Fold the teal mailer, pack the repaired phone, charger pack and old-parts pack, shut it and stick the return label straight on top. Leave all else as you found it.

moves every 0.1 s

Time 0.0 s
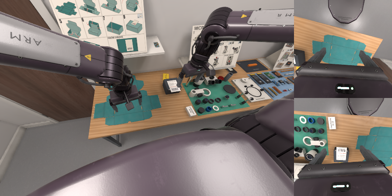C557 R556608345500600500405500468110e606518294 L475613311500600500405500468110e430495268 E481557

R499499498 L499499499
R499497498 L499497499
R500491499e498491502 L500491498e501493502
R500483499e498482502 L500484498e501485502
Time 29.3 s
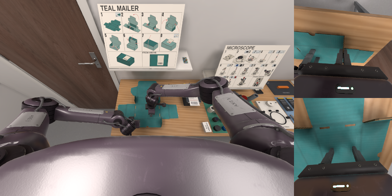C560 R507694328500600500499500400060e564582307 L473683306500592540400500501002e398589286 E500560

L501494512492500500500
L501494512491499500500
L502494513491499499500
L502494514490498499500
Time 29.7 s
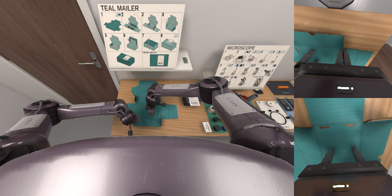C560 R507694329500600500498500400060e564582306 L473682309500597524400500502002e400592285 E500560

L502495515489498500500
L502497516489498500500
L502498518489498500500
L502500519489497500500
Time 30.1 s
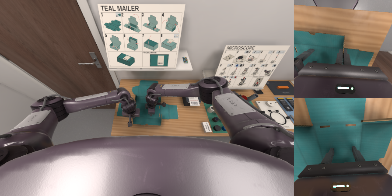C560 R507694329500600500498500400059e564582307 L473681313500600505400500503002e406591290 E500560

L503503520490497500500e519496516
L503506521491497500500e521493518
L503510521491497500500e524492518
L502514520491497500500e527493517
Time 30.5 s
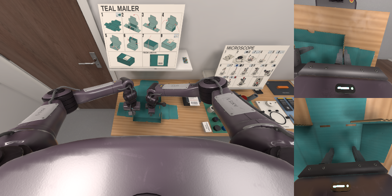C560 R507694330499600500499500400059e564583307 L473681320500598481400500503003e415588299 E500560

L502517517493497501500e527494515
L502518513496498501500e524496511
L502517508498498501500e519499506
L502516504e513501503
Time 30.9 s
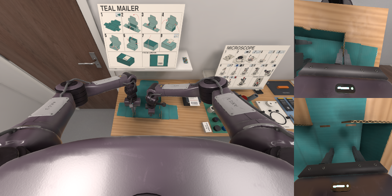C560 R507694329499600500499500400059e564582306 L473684326500595469400501502003e426585304 E500560

L502514501
hold
L502510497502499500500
hold
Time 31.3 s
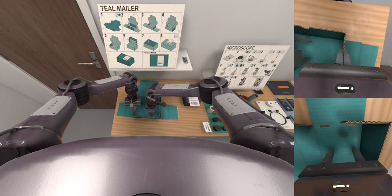C560 R507694329499600500499500400059e564582306 L473685327500595469400500501002e427584304 E500560

hold
R502492495500499500496
R502473494500499500488
R501451497
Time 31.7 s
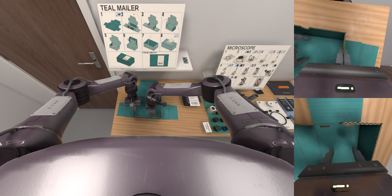C561 R507689327500600500499500400060e567580306 L473685326500595468400501502002e427584304 E500560

R501444491500500500478e517472507
R501463473e514482503
R501489457
R501514467
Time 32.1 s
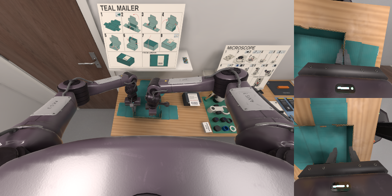C561 R507674316499600500499500400038e574573307 L473685327500595469400501502002e427584304 E500560

R501528486500500500476 L501509495502499501520
R501522497 L501507496
R500508500500500500476 L501502497502499500529
R500502501500500500500 L501488500e494489504
